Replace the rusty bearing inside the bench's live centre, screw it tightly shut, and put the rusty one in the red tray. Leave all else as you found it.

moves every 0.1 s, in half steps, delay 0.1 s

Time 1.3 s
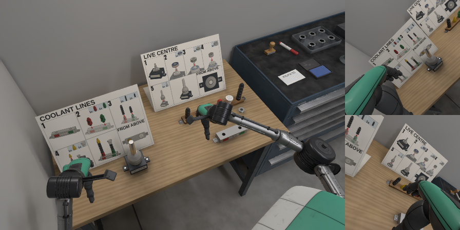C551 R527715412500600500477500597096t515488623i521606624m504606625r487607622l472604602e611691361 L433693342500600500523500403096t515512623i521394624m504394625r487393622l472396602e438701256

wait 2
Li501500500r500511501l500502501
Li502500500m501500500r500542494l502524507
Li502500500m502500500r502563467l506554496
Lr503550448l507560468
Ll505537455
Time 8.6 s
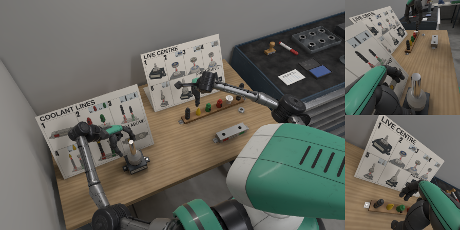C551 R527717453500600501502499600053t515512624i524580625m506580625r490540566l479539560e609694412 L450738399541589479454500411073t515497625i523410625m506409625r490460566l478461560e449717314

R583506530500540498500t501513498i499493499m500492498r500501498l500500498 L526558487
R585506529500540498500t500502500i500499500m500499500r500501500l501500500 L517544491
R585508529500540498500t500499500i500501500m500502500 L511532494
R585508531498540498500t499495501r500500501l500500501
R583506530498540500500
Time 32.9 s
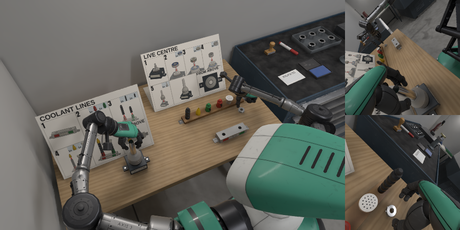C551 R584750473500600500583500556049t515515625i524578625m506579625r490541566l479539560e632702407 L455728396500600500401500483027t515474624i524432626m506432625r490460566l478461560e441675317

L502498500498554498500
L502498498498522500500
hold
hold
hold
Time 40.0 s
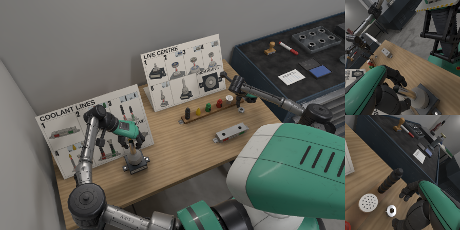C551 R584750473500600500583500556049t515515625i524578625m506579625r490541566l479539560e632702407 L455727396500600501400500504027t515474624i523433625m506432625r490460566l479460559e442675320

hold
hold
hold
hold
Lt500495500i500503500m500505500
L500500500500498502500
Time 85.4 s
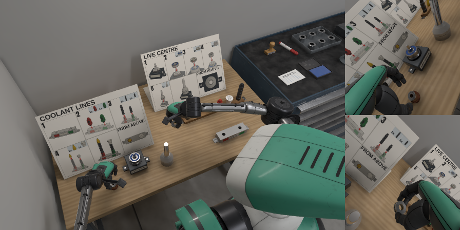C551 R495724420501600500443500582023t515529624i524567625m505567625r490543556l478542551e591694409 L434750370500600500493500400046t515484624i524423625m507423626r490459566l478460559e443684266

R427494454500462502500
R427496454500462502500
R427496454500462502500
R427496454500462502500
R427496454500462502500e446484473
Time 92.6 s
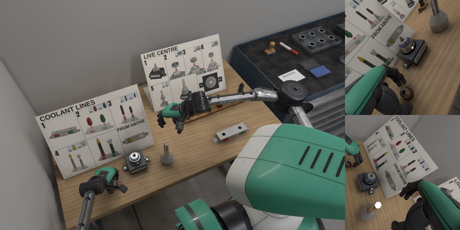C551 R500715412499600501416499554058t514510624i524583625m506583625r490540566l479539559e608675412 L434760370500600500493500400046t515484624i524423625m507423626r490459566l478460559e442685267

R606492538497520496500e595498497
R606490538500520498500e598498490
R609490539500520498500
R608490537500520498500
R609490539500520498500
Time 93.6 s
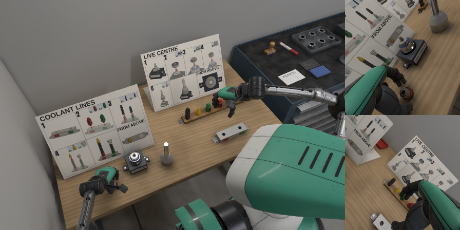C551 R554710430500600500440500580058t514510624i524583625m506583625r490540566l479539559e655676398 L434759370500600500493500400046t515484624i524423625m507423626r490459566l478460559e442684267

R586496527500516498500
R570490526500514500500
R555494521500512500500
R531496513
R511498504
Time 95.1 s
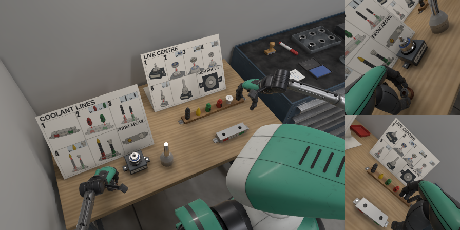C551 R573708436500600500450500587058t514510624i524583625m506583625r490540566l479539559e665678389 L434760370500600500493500400020t515471625i524436626m507436626r490459566l478460559e442685267

Lt502479492i498511496m499512494r500500497l501500498
L500496498t504466485i497516493m499518491
L500480500t503469486i498515494m499516492r500500497l501500497
L500460500t502476491i498512496m499513495r500500497
L500440500m499513494r500500497l500500498
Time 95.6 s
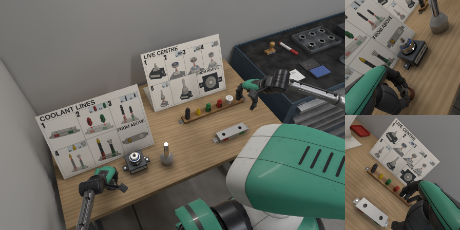C551 R573708436500600500450500587058t514510624i524583625m506583625r490540566l479539559e665678389 L434756370500600500493500400016t515469624i524438625m506438625r490459562l479460556e442684266

L500422502r500500497l500500498
L506408509500496500500t501478492i498512496m500512495r500500497l500499498
L514404520500488500500
L532424541500478500500i499511496r500499497l500499498
L548454562500468500500t501476490i499512495m500513494l500499498
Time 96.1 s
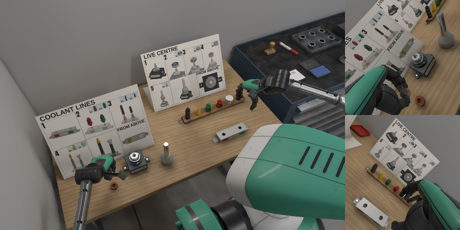C551 R573708436500600500450500587058t514510624i524583625m506583625r490540566l479539559e665678389 L435737372500600501498501400016t515469624i523438625m506438625r490459559l479459554e443683264

L558480573500462500500t502474489i498514495m500514493l500499498
L558490573500460500500t502473489m499515493r500499499
L555496569500464500500t503470487i497514494m499516492
L550496562502466500500t503469487i497515494r499499499e484488582
L542504551502472500500t503470487m499516492r499499499
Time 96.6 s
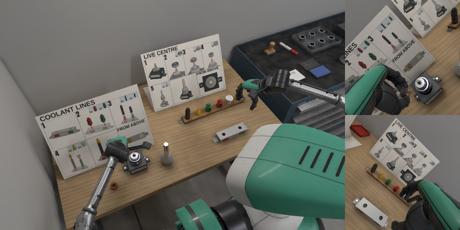C551 R573708436500600500450500587058t514510624i524583625m506583625r490540566l479539559e665678389 L449733389500600500529500404016t515469624i524439625m507438625r490458556l478458551e438682281

L531510539502478500500t502473489i498513495m498514493
L520524521500488498500t502475490i498512496m499513494l500500499
L508528509500494500500t501480493i498509497m500511495
L500520500
hold
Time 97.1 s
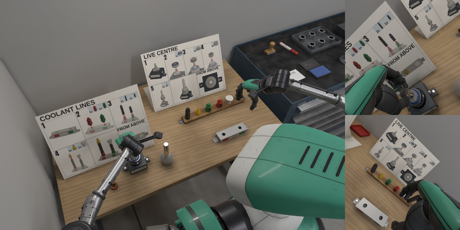C551 R573708436500600500450500587058t514510624i524583625m506583625r490540566l479539559e665678389 L455737396500600500542500409016t515469624i523438625m506438625r490457556l478458550e437681293

Lt501480493
hold
Lt501478492i499511496m499512495
L502502500t502476491
L502506500
L504510501m500513494
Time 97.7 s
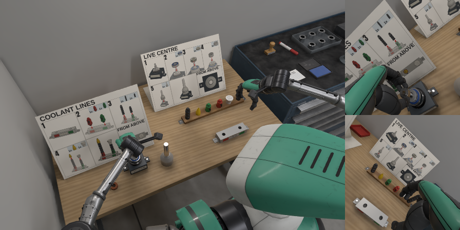C551 R573708436500600500450500587058t514510624i524583625m506583625r490540566l479539559e665678389 L455738396500600500542500409016t515469624i524439625m506438625r490457556l478458550e437682293

L502510502
L500512500
L500512498
L500512498
L502514500t502475490i497512496
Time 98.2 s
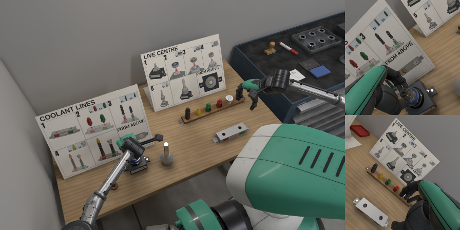C551 R573708436500600500450500587058t514510624i524583625m506583625r490540566l479539559e665678389 L455740396500600500542500409016t514469624i524439625m507438625r490457556l478458550e437683293

L502512500t503472488i497513495m499515493
L502512500t503470487i497514494m499516492
L502508500t503473489i498513495m499515493
Lt502477491i498511496m499513494
L502500500t503476491i498512496m499514494
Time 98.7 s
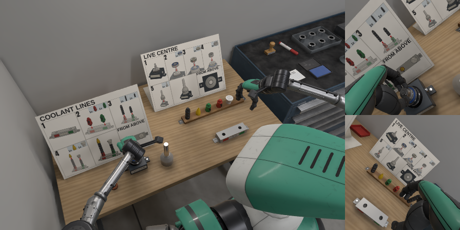C551 R573708436500600500450500587058t514510624i524583625m506583625r490540566l479539559e665678389 L455743396500600500542500409016t514469623i524439625m506438625r490457556l478458550e437683294

Lt502477491i498511496m500513494
Lt502478492
Lt502482494i498509497m500510496
L502500500500502498500t501494498i499503499m499504498
L502500500500504498500t500501500i500499500m499500500
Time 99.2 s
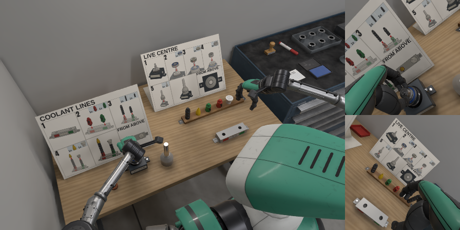C551 R573708436500600500450500587058t514510624i524583625m506583625r490540566l479539559e665678389 L455743396500600500542500409017t514469624i523439625m506437625r490457556l478458550e437683294

L502498500500504500500t500501500i500499500m500499500
L502498500500504500500t500501500i500498500m500498500
L500496500t500502500i500498500m500498500
L500494500500502500500t501505500i500494500m500495500r500501502l500501501
L500484500t501510500i500490500m500489499l501503503
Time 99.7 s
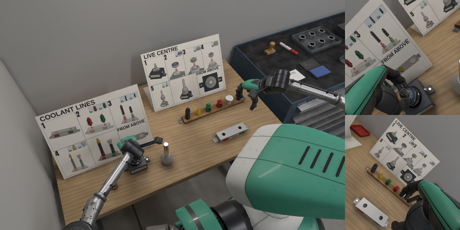C551 R573708436500600500450500587058t514510624i524583625m506583625r490540566l479539559e665678389 L455743396501600500539500408023t514472624i524435625m506434625r490457556l478458550e437683293

L500472500m500491500r500502506l500501504
L498456500500498500500i500494500r500501504l501501503
L498444500t500502501l501500505
L504430501500496500500m501500500r500500502
L515424503l500500504e499476508
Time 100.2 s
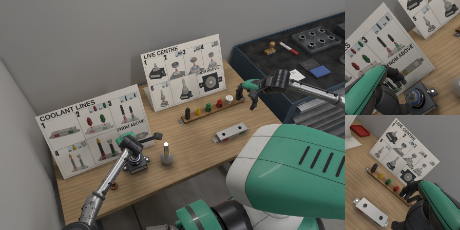C551 R573708436500600500450500587058t514510624i524583625m506583625r490540566l479539559e665678389 L455734396500600500539500408043t514482624i524425625m506424625r490459561l479461556e437681293

Re500496500 L546438508500496500500r500500502l500500502
L575462511r500500502
L596482513r500500502
L598496513r500500502
L592500512
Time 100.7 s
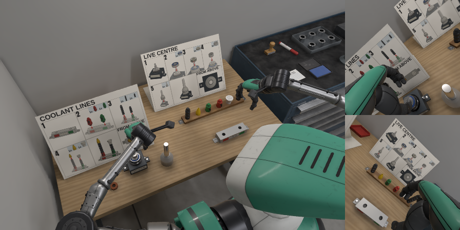C551 R573708436500600500450500587058t514510624i524583625m506583625r490540566l479539559e665678389 L471723398500600500541500409043t514482625i524425625m507425625r490459565l478461559e438676303

L579500512
L565500509
L552498507
L531500503
L512500500
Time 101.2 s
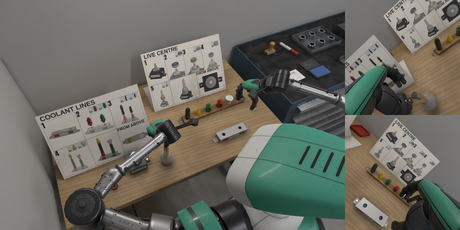C551 R573708436500600500450500587058t514510624i524583625m506583625r490540566l479539559e665678389 L488722401500600500541500409043t514482625i524425625m507425625r490459566l478461559e440675315

hold
hold
hold
L500512500t501496500i500504501m500504500
L502526498t501489498i500504500m499505499
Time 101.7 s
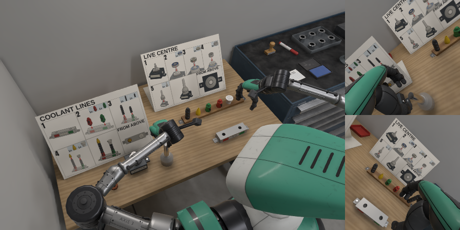C551 R573708436500600500450500587058t514510624i524583625m506583625r490540566l479539559e665678389 L489723400500600500541500409043t514482625i524425625m507425625r490459566l478461559e440675315

L502540498t500497500i500501500m500502500
L500544498t500494499i500504499m500503499
L500548498t500503500i500501500m500500501
L500546498t500502500
L502540500e501510504
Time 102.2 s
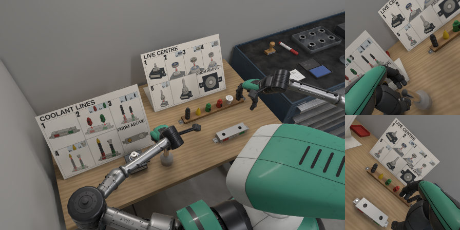C551 R573708436500600500450500587058t514510624i524583625m506583625r490540566l479539559e665678389 L489733400500600500541500409031t515476624i524430625m506429625r490459566l478461559e440680315

L502532500e501506504
L500518500i500499500
hold
hold
hold
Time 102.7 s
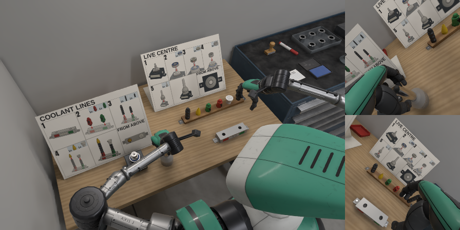C551 R573708436500600500450500587058t514510624i524583625m506583625r490540566l479539559e665678389 L489739400500600500541500409034t515477624i524428625m506428626r490459566l478461559e440681316

Lt500498500i500502500m500504499
Lt500493500i500508500m500509499
Lt500489500i500511500m500513499
Lt500490500i500511500m500510500
Lt500497500i500505500m500504500
Lt501495498i499502499m500503498
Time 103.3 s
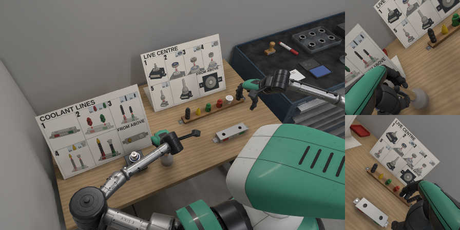C551 R573708436500600500450500587058t514510624i524583625m506583625r490540566l479539559e665678389 L489739400500600500542500409016t515469625i524439626m506439626r490459566l478461559e440681316

Lt502480492i498509496m499510495r500500498l501500498
Lt504467484i497516493m499517491r500500497
L502496500t503472488i498514495m499515493l501500497
L500482500t502475491i498512496m500513494r500500497
L500462500r500500497l501500498
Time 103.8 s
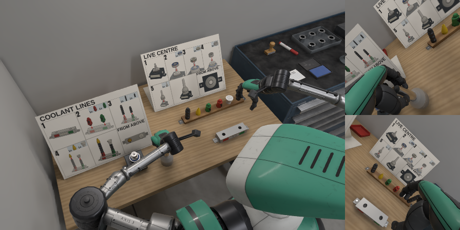C551 R573708436500600500450500587058t514510624i524583625m506583625r490540566l479539559e665678389 L489738400500600500541500409013t515467624i524439625m506439625r490460562l479461556e440681316

L498436500t503472487i498515494m499515492l500500498
L500420500t503469485i497517493m499518491r500499497l500500498
L500400500t504466482i497518492m499519489l500500498e501460494
L498394500500498500500t504466483r500499497l500499498e504456497
L490398500500488500500m497520489l500499498e507460503
